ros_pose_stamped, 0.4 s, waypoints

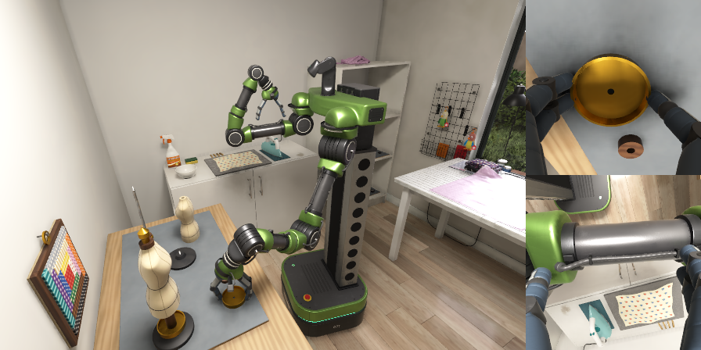R 252 -228 1283, 0 0 -100, 100 0 0, 126, tips 0 -75 146, 12 74 147, -12 74 147. L 581 521 871, 0 0 -100, 99 -13 0, 73, tips 0 43 145, 12 -47 147, -12 -46 147. Base. Camera 575 1137 1599, -17 -89 -43, -98 21 -5
right_pose: {position: {x: 0.2517, y: -0.2285, z: 1.2830}, orientation: {x: -0.707, y: -0.707, z: 0.001, w: 0.000}}
right_gripper: {position: 0.1261}
right_thumb: {thumb_x: 0.0000, thumb_y: -0.0748, thumb_z: 0.1456}
right_index: {index_x: 0.0115, index_y: 0.0736, index_z: 0.1467}
right_middle: {middle_x: -0.0115, middle_y: 0.0736, middle_z: 0.1467}
left_pose: {position: {x: 0.5809, y: 0.5211, z: 0.8715}, orientation: {x: -0.753, y: -0.658, z: 0.000, w: 0.000}}
left_gripper: {position: 0.0726}
left_thumb: {thumb_x: 0.0000, thumb_y: 0.0432, thumb_z: 0.1454}
left_index: {index_x: 0.0115, index_y: -0.0466, index_z: 0.1467}
left_middle: {middle_x: -0.0115, middle_y: -0.0464, middle_z: 0.1467}
base: {forward: 0.0000, left: 0.0000, turn_left: 0.000}

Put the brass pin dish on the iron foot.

right_pose: {position: {x: 0.2517, y: -0.2277, z: 1.2831}, orientation: {x: -0.707, y: -0.707, z: 0.001, w: 0.000}}
left_pose: {position: {x: 0.5888, y: 0.5141, z: 0.9034}, orientation: {x: -0.753, y: -0.658, z: -0.003, w: 0.000}}
left_gripper: {position: 0.0576}
left_thumb: {thumb_x: 0.0000, thumb_y: 0.0291, thumb_z: 0.1434}
left_index: {index_x: 0.0115, index_y: -0.0344, index_z: 0.1456}
left_middle: {middle_x: -0.0115, middle_y: -0.0352, middle_z: 0.1456}
base: {forward: -0.0002, left: -0.0008, turn_left: 0.000}
